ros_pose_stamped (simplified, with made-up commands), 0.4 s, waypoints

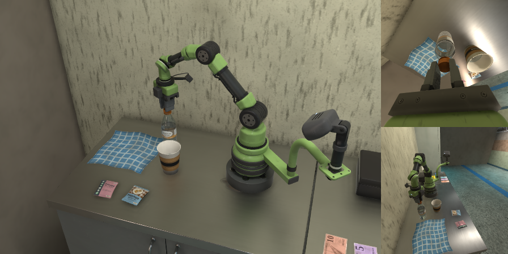R 196 -306 1076, 0 0 -100, -23 97 0, 22. Camera 649 939 1867, -33 -76 -56, -90 42 -3
pose: {position: {x: 0.1955, y: -0.3059, z: 1.0763}, orientation: {x: 0.117, y: -0.993, z: 0.002, w: 0.000}}
gripper: {position: 0.0225}

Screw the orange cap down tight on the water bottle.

pose: {position: {x: 0.1949, y: -0.3059, z: 1.0643}, orientation: {x: -0.180, y: -0.984, z: 0.001, w: -0.001}}
